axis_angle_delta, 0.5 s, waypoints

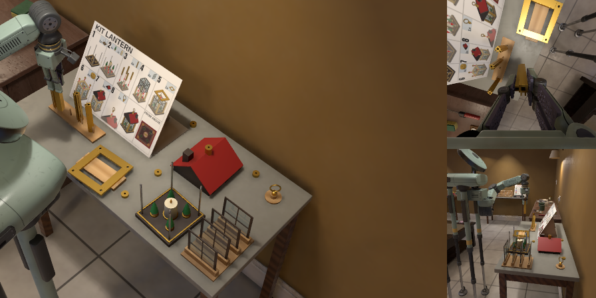R 565 223 283, 1 1 -100, -98 -22 -1, 19. Base. Camera -303 -812 1504, 59 30 -75, 54 -84 8

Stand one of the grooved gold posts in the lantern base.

position: -3.9 -18.8 2.7; rotation: -0.04 0.05 -1.00 8.8; gripper: 1.0
